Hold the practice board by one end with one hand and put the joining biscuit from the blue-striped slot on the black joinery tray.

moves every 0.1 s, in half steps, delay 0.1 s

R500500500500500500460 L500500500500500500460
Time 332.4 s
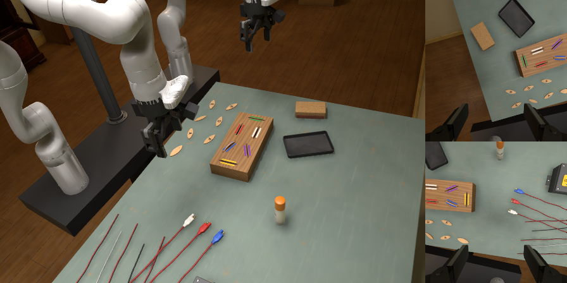C542 R452634400504600502468503405086e373536414 L514634504500600495432497427085e464536567

R505502505500496498460 L497504495500500500460
R511506514502490498460 L491508488498502498460
R519510525501482496460 L485516479497502496500
R527516533500476492460 L481522469494502493500
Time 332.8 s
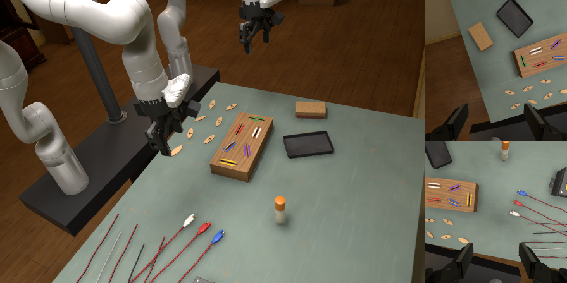C542 R453635402506600503473504404066e374536413 L512635502501600494432496427085e464536566

R533520542502470489471 L476528464494504491460
R536522546502468489500 L475530460492504491460
R538524545502466489500 L477534458492504491460
R538524545502466489500 L477536460492504491460
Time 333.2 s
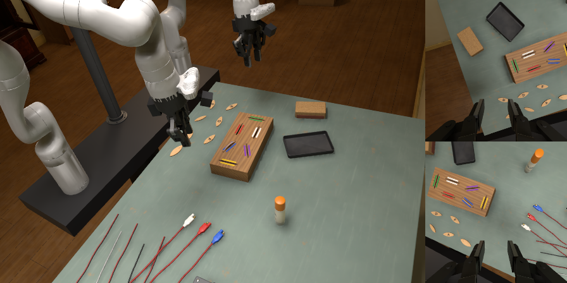C542 R461640411512599506497506400033e376537413 L507642494506599489430497429033e463535565

R538528543502466489500 L475536460492504491500
R536528546501466487500 L478538462492504491500
R536532544501466487500 L480540461492504491500
R535532542501466487500 L482542465492504491500
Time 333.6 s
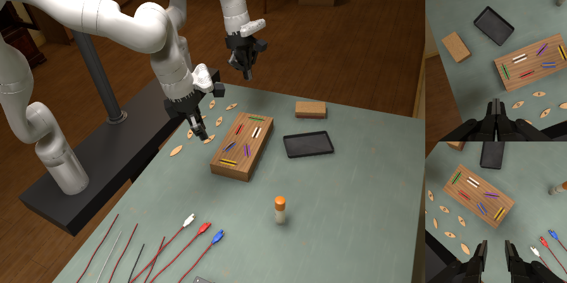C542 R469646422518598511524507403030e381539410 L502651485512598484427497432000e463536561

R533536540502466489500 L482544465492504491500
R530538539502466489500 L483546467494502491500
R528542537501466487500 L488546470492502489500
R527548533501466487500 L490552473492504491500
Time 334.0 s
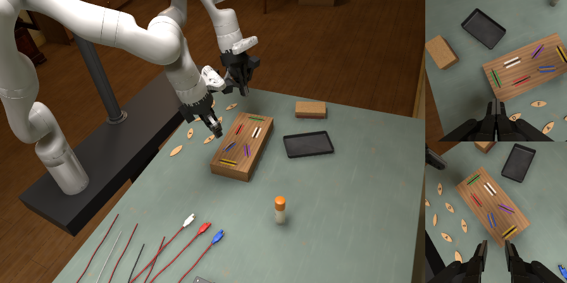C542 R477655431522596518550505413030e389543405 L498660477518596478426499433000e464537555

R522548526502468489500 L494548481494504491500
R516546517502472491500 L499542486494504493500
R511534512502478491500 L500530492495502495500
R507526507503486493500 L504520497497500496500
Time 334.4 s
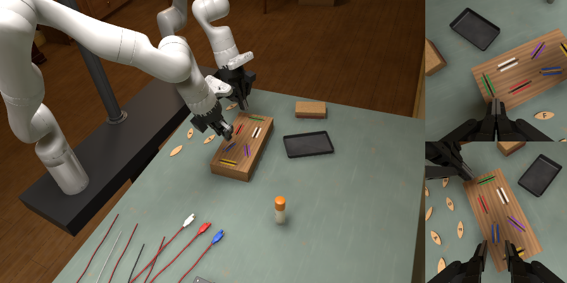C542 R481665436524594524569501428030e396549399 L498671473522594473424500435000e464539548

R502514502501492496500 L500508498
hold
hold
hold
hold
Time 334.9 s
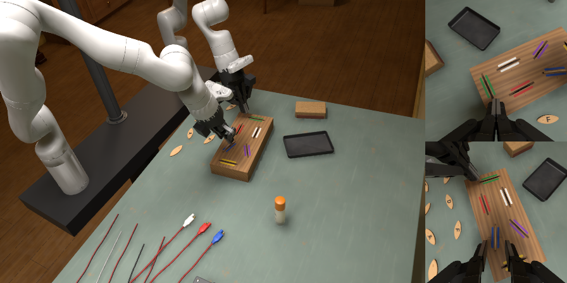C542 R482668437525593526573500431030e398552396 L498672472523593473424500436000e464540545

L500508500
L498522502
R500500500 L496530503
L498524502
L500518500
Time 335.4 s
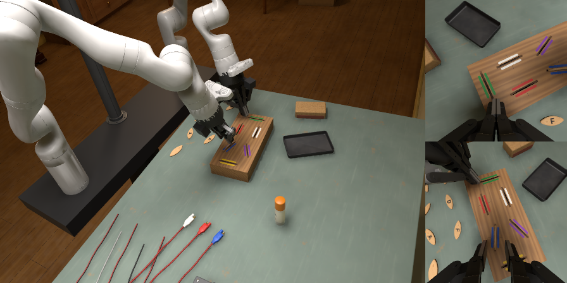C542 R482668437525593526573500431030e398552396 L497676473523593473424500436000e464541543

L500522502
hold
hold
R503518505 L500524502
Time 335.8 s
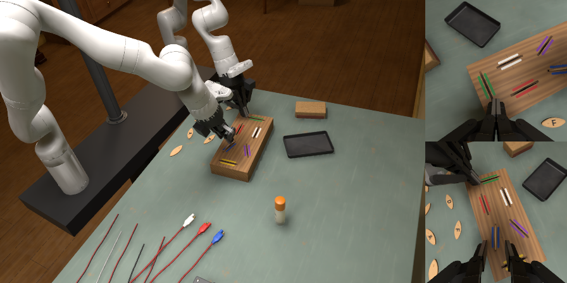C542 R482668437525593526573500431030e398552396 L497677472524593472424500436000e464541542

R506534511
R506538511 L500522502
R507528507 L500520502
R504522507 L500518502
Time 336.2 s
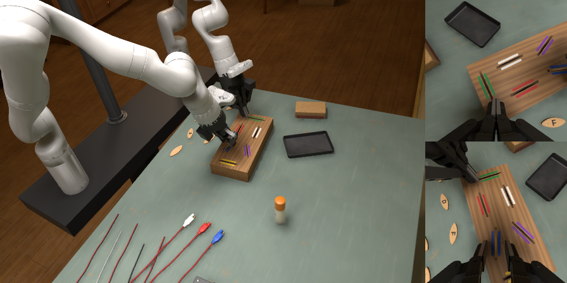C542 R483674438525593526573500431030e402554396 L497677472524593472424500436000e464541542

R503512504
R502504500
hold
R500502500500500500470
R500500500
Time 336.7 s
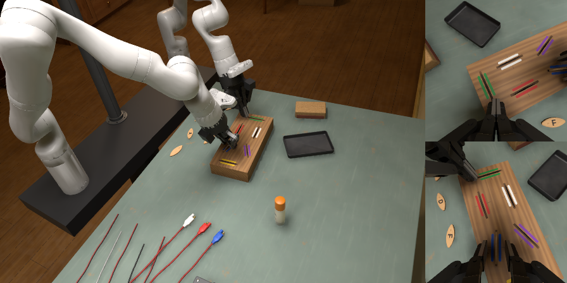C542 R484676439525593526573500431030e404555396 L497677472524593472424500436000e464541542

R500500500
hold
hold
hold
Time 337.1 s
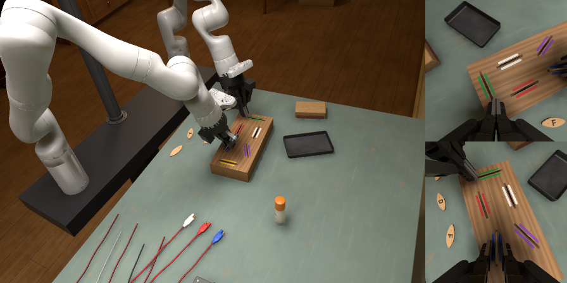C542 R484676439525593526573500431009e404555396 L497677472524593472424500436000e464541542

hold
hold
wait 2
R500494500
R500486500
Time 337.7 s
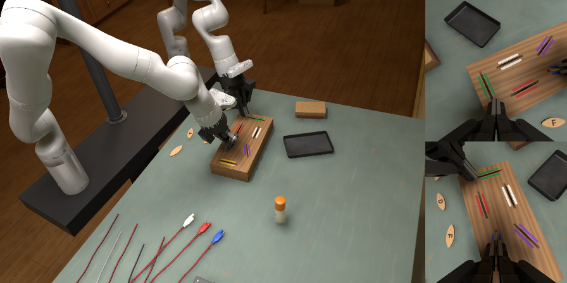C542 R484676439525593526573500431003e404555396 L497677472524593472424500436000e464541542

R500476500 L500516502
R500472500
R502470498
R502472498
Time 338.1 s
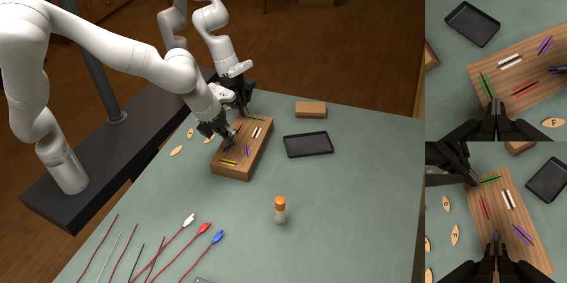C542 R483671439525593526573500431003e402553397 L497677472523593472424500436000e464541542

R502484500
hold
hold
hold
hold
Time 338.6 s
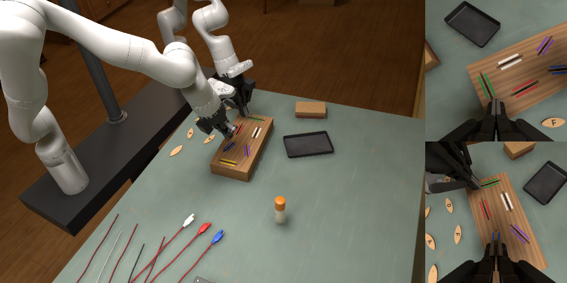C542 R484668439525593526573500431003e400552397 L497677472523593472424500436000e464541542

R521498502498500498500
R544494503495502497500
R566492505493502495500
R582494503491502494500
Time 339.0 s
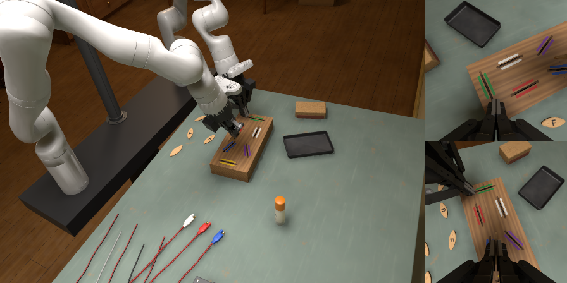C542 R490667440526593524572497431003e403553399 L497677472524593472424500436000e464541542

R599494506491502494500
R604496507490502492500
R606502507488502490500
R606508507488502490500
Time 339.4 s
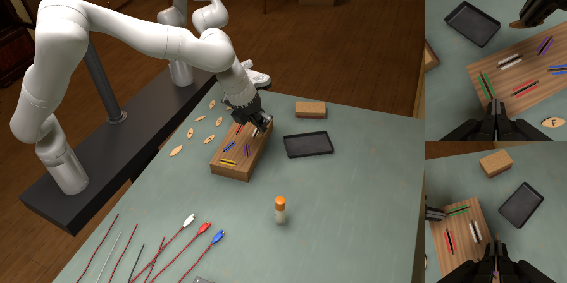C542 R512666441531593517571489430003e415560406 L497677472524593472424500436000e464541542

R606516507490504490500
R603526505490504490500
R595540507488502490500
R581554506488502490500
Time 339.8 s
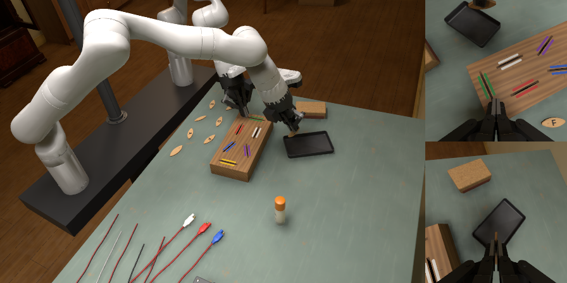C542 R535670442537592509569479430003e430572415 L497677472524593472424500436000e464541542

R554560503492502491500
R531554500494502493500
R514538499495502495500e509516504
R502524502e504506501
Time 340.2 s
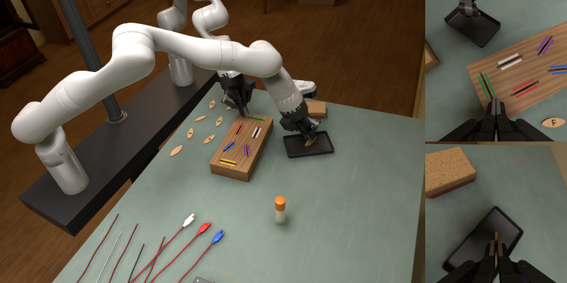C542 R545682443541591503566472431003e440584422 L497677472524593472424500436000e464541542

R500510498500500498500
hold
hold
hold
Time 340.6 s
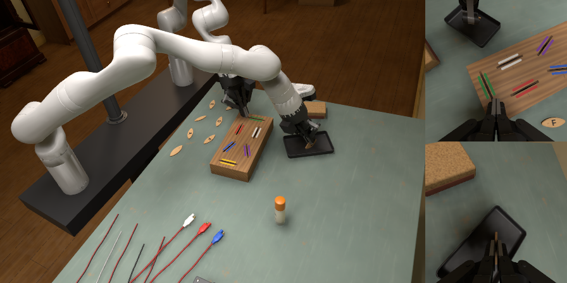C542 R545684443542591502566471431003e440585423 L497677472524593472424500436000e464541542

R500502500500500500526
hold
hold
hold
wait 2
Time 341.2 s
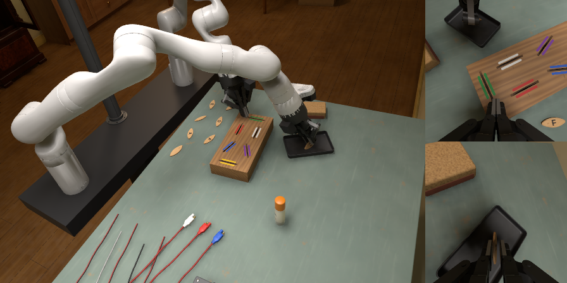C542 R545684443542591502566471431019e440585423 L497677472524593472424500436000e464541542

hold
hold
R502498500
R500490500 L500506502
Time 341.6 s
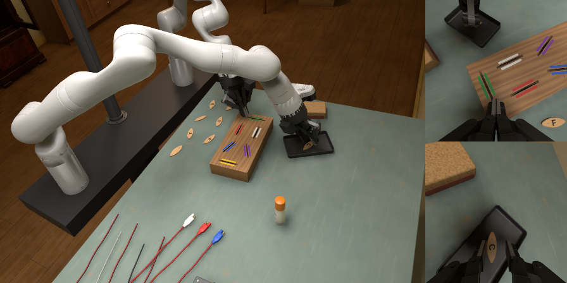C542 R545684443542591502566471431032e440585423 L497677472524593472424500436000e464541542

R498480500 L498492502500500500540
R496464499 L497464505500500500540
R492448500500500500540 L495436505500500500540
R484434499500500500540 L490424510500500500540
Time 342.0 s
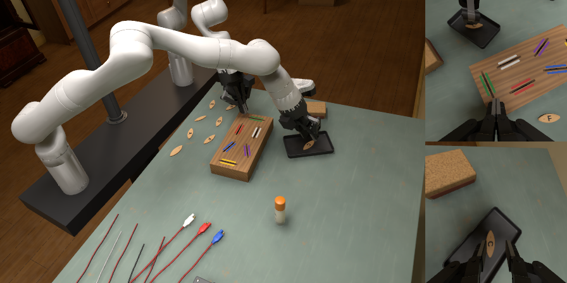C542 R545678443543590502566470431032e439583422 L497671473523593472424500436000e463540545

R477426499500500500540 L487426515500500500540
R475426497500500500540 L489436515500500500540
R475436499500500502540 L490456512500500502540
R478454501500500502540 L495476507500500502540
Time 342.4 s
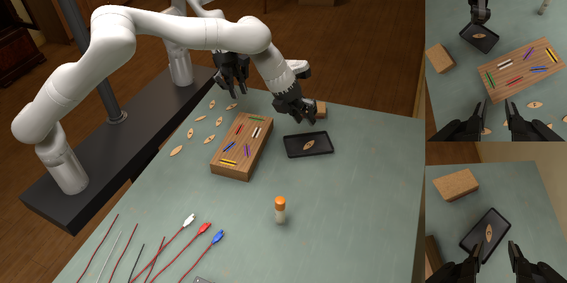C542 R540662442543590502566470431048e432573422 L494657476524593472424500436038e456535557

R485468499500500500531 L498492502500500500540
R494484499 L500502500500500500540
R498496500 L500502500500500500538
L500500500
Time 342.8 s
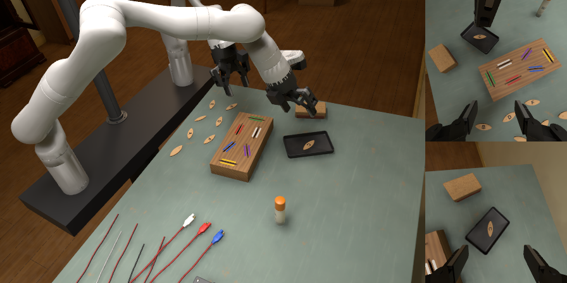C542 R537656443543590502566470431086e428568421 L494655477524593472424500436068e455534560

hold
hold
hold
hold
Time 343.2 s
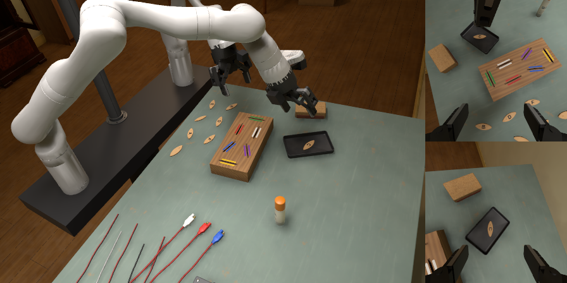C542 R537656443543590502566470431086e428568421 L494655477523593472424500436085e455534560

hold
hold
hold
hold
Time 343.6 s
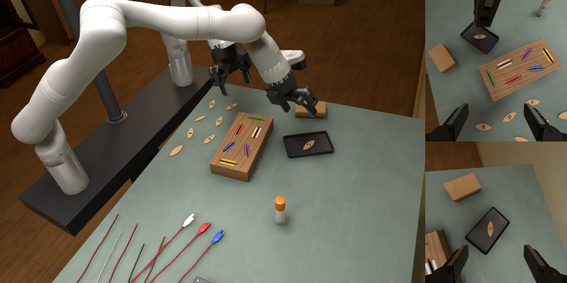C542 R537656443543590502566470431086e428568421 L494655477523593472424500436085e455534560

hold
hold
hold
hold
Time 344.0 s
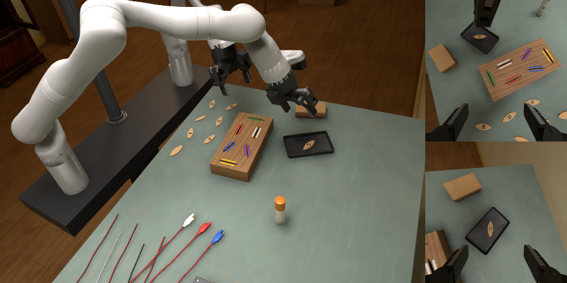C542 R537656443543590502566470431086e428568421 L494655477523593472424500436085e455534560

done
